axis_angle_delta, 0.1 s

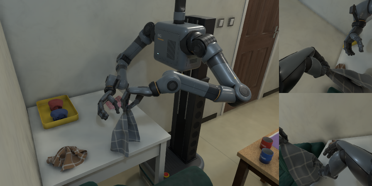R 536 104 914, -8 84 -54, 100 10 0, 47, tips 17 15 124, 26 78 125, 6 79 125, -15 78 121. L 526 254 1022, 53 -8 -84, -63 63 -46, 0, tips 14 -41 123, 24 -49 125, 6 -49 126, -13 -48 121. Base. Camera 861 925 1477, -46 -76 -46, -86 51 0

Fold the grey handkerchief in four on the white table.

right position: 0.0 0.0 0.0; gripper: 4.6; thumb: 0.0 0.0 0.0; index: 0.0 0.1 0.0; middle: 0.0 -0.1 0.0; ring: 0.0 0.0 0.0
left position: 0.9 -0.3 3.6; rotation: -0.10 0.51 0.85 8.8; thumb: 0.9 -3.8 -2.1; index: -0.2 2.4 -1.3; middle: 0.0 1.3 -0.7; ring: 0.0 0.0 0.0
base: 0.0 0.0 0.0
